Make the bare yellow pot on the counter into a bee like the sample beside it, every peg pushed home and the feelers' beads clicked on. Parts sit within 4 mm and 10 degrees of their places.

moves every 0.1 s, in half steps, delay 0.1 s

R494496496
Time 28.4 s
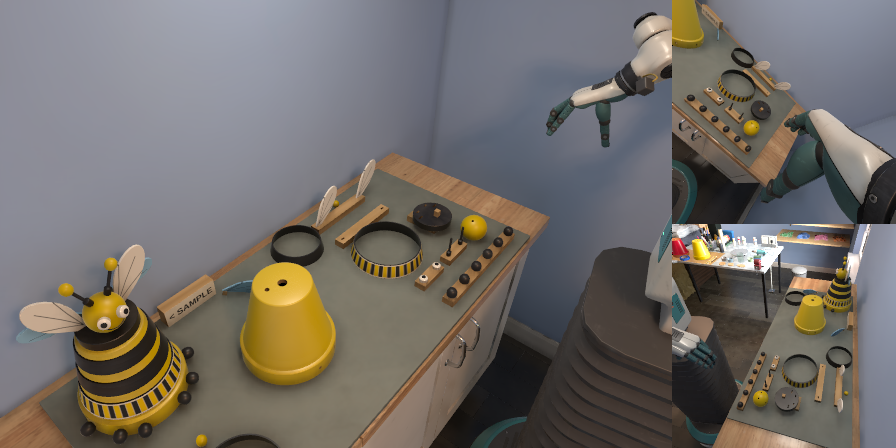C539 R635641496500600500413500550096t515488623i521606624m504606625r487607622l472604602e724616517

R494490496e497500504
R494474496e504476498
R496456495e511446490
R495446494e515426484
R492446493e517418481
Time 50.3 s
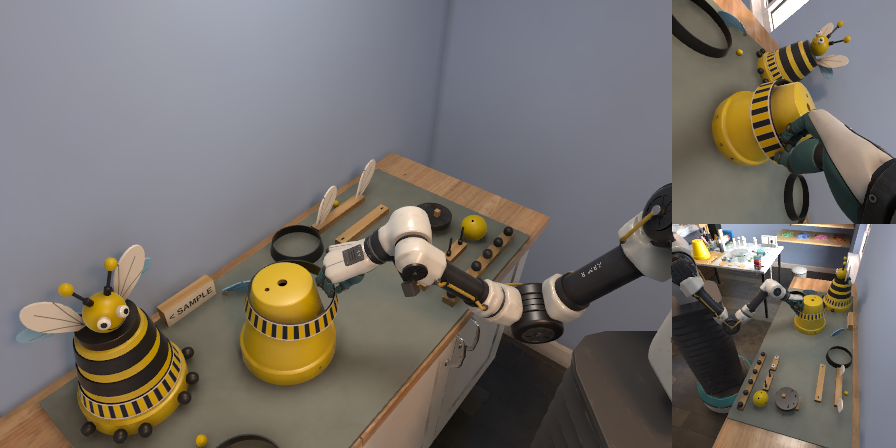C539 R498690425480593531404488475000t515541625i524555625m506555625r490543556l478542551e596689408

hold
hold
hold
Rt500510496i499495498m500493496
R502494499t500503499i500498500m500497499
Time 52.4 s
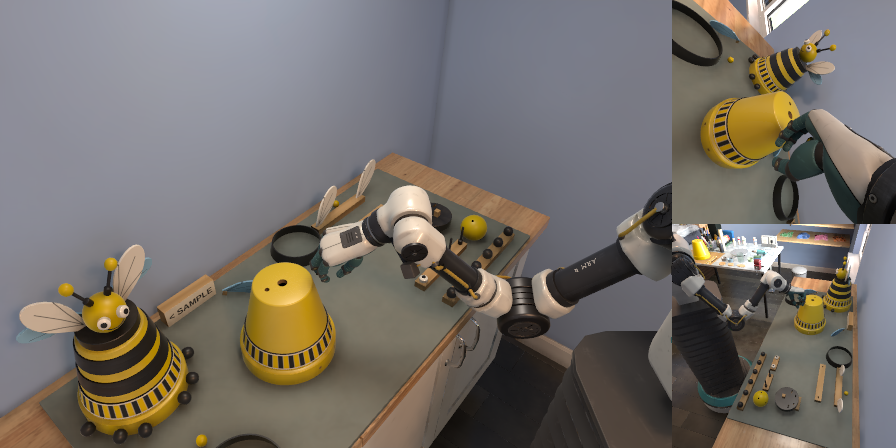C539 R497678423480593530404488474017t515531625i523562625m506563625r490540566l479540559e589685408

R527492432483486497500
R524492415478480495500
R504502405477476493500
R481516400480474494500
R463532403484474494500
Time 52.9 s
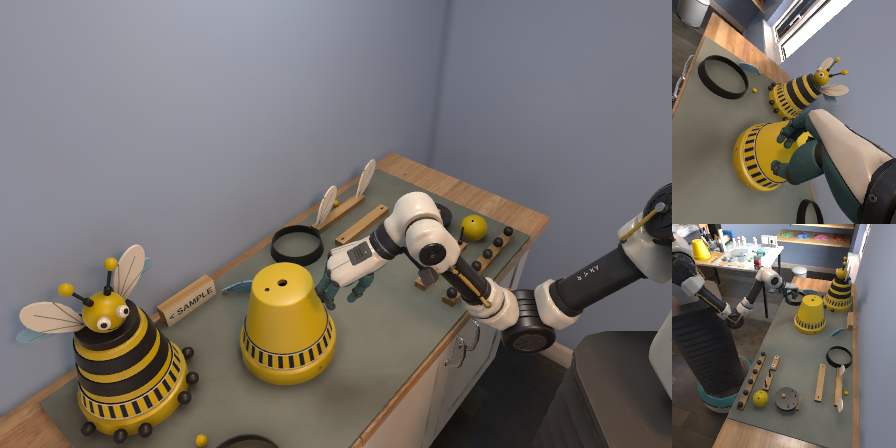C539 R500678405480597512409486462027t515526625i523568625m506567625r490540566l479540559e589687401

R453540410488474494500
R447544417490476494500
R446548419491476495500
R447552421492476497500
R448554423495476498500
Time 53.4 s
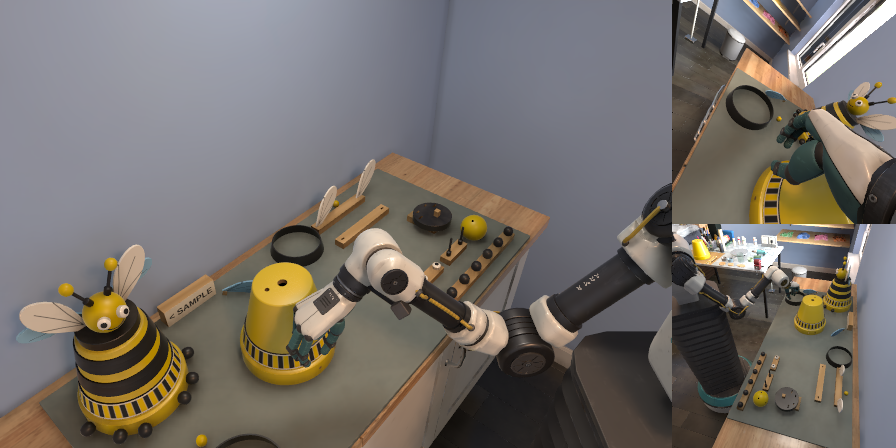C539 R486691380485599497419486442027t515526625i523568625m506568625r490540566l479540559e580682384

R449558425495476498500
R451560426495476498500
R461560437493478499500
R469558448493480499500
R478548468494486501500
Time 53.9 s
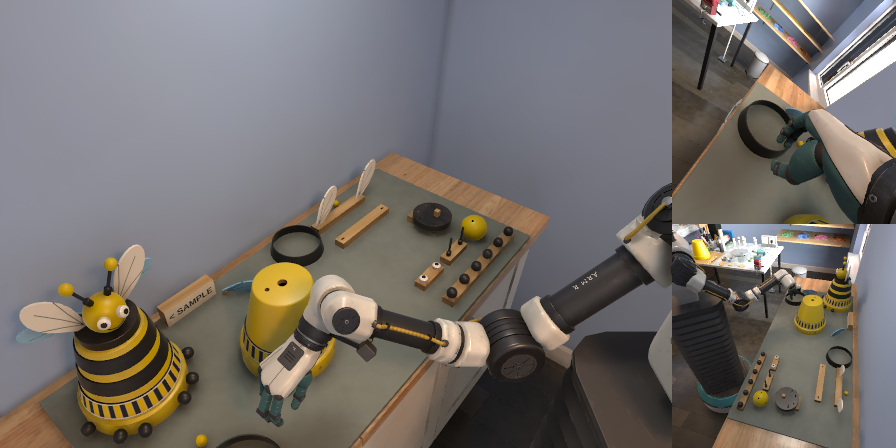C539 R475707363489599489432485428027t515526625i523568625m506568625r490540566l479540559e572675379

R488534484496490502500
R497516493
hold
hold
hold
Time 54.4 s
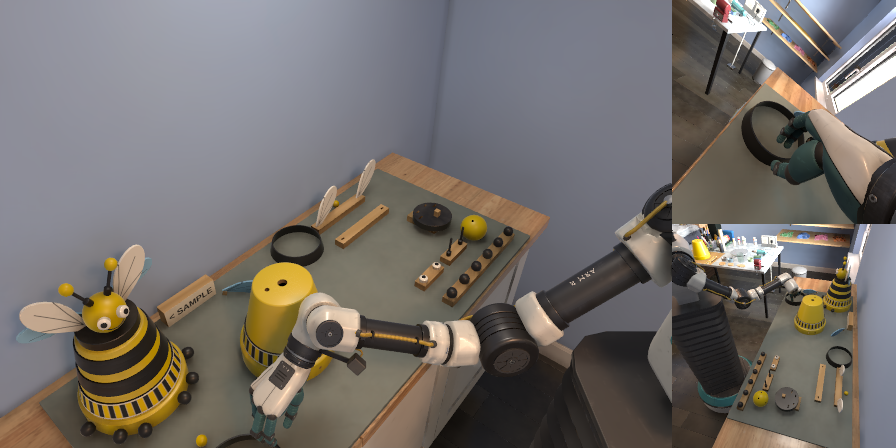C539 R473712361489599487436483425027t515526625i523568625m506568625r490540566l479540559e570673380

R502498499
hold
hold
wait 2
R499514498
R496530497
